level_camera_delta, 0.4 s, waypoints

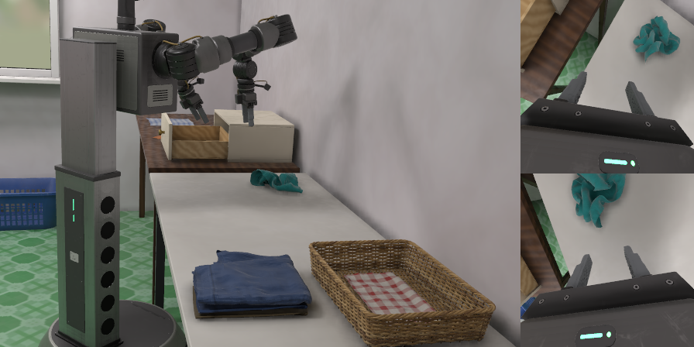R -24 385 2371, 12 99 7, 33 3 -94, 59. L -223 406 2499, 46 85 28, 52 0 -85, 71. Base. Camera 666, 1 24 97, 100 -6 0

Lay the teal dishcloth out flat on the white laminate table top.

R499499500500500500500 L499500500500500500500 B519498388
